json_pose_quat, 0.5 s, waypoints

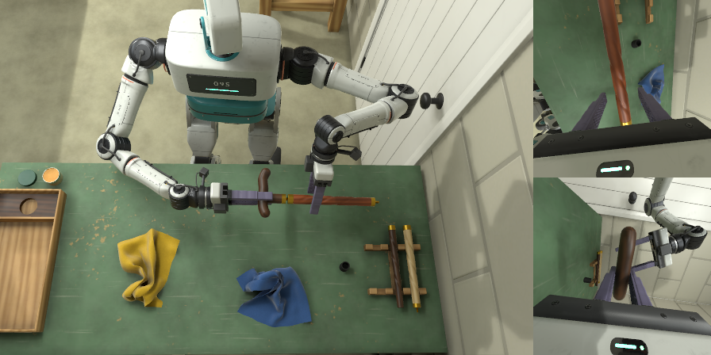R 454 162 187, -6 100 -2, 0 2 100, 29. L 447 295 186, 43 -3 -90, 90 5 43, 74. Base. Camera 878 144 1413, -37 1 -93, -7 100 3
{"right": {"position": [0.454, 0.162, 0.187], "rotation": [0.024, 0.021, -0.714, -0.699], "gripper": 0.029}, "left": {"position": [0.447, 0.295, 0.186], "rotation": [0.172, 0.673, 0.705, 0.141], "gripper": 0.074}, "base": [0.000, 0.000, 0.000]}

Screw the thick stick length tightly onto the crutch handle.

{"right": {"position": [0.456, 0.121, 0.189], "rotation": [0.024, 0.021, -0.710, -0.704], "gripper": 0.000}, "left": {"position": [0.447, 0.291, 0.186], "rotation": [0.198, 0.686, 0.699, -0.039]}}
